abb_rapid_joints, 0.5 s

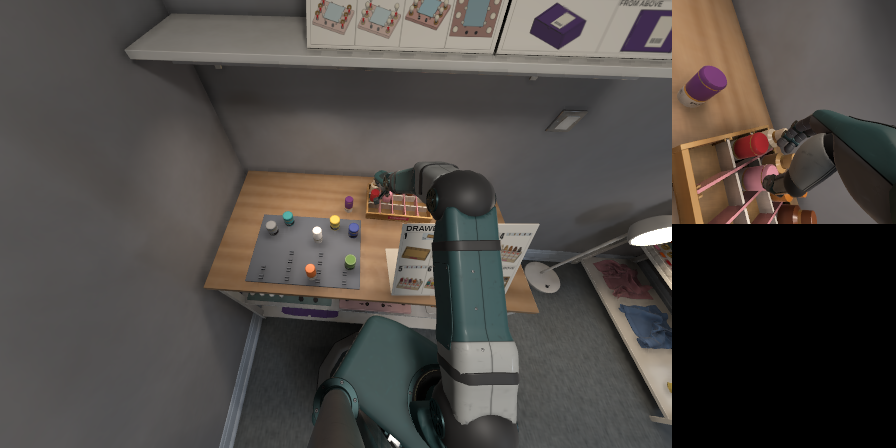R joints -36 56 83 -4 -27, 628 411 118, 30 -11 -95, 54 84 7, 46, tips 15 17 124, 24 77 126, 6 78 126. Torso joints 713. Base. Head 35 58. Camera -4 213 850, 43 30 -85, 58 -82 0
MoveAbsJ [-36.1,56.1,82.9,-3.7,-26.6], vmax, fine, tool0;
g_MoveTo 45.9;
Set_thumb [14.8,16.6,124.5];
Set_index [23.5,77.3,125.9];
Set_middle [6.5,77.8,125.8];
Set_torso [713.0];
Set_base [0.0,0.0,0.0];
Set_head [35.3,58.1];

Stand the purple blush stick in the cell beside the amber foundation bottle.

MoveAbsJ [-40.3,53.0,87.4,-5.5,9.4], vmax, fine, tool0;
g_MoveTo 46.1;
Set_thumb [14.8,16.8,124.5];
Set_index [23.6,78.1,125.8];
Set_middle [6.4,78.4,125.8];
Set_base [0.1,0.0,0.0];
